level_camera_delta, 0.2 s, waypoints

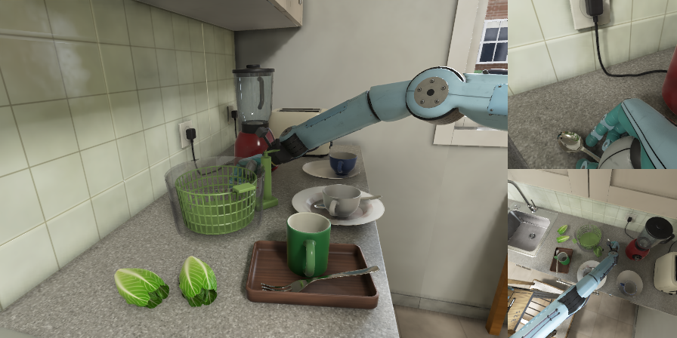R -72 356 854, -55 74 -39, -57 1 82, 8, tips 15 30 124, 16 63 126, 6 43 74, -9 40 66, -21 39 59. Camera 370, -1 33 95, 100 3 0

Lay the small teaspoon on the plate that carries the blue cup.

R500500500500501500492t500511500i501488500m500500500r500499499l500500500
